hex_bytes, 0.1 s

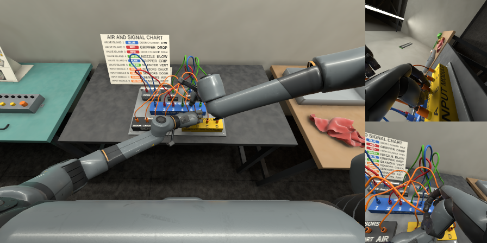R 40 494 426, -36 93 3, 39 12 91, 0, tips 17 37 107, 24 51 109, 6 45 63, -14 42 56. L 70 635 408, 36 79 49, -88 47 -11, 0, tips 13 -47 118, 25 -67 126, 6 -58 124, -16 -81 121. Base. Head 0 57. Camera 713, 0 84 54, 100 0 0

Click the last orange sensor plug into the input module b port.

800800800800800800FFF8008008008008008008008008008008008007FF8038147A9837804FFF800800800800800800800800800800800800800800800800800
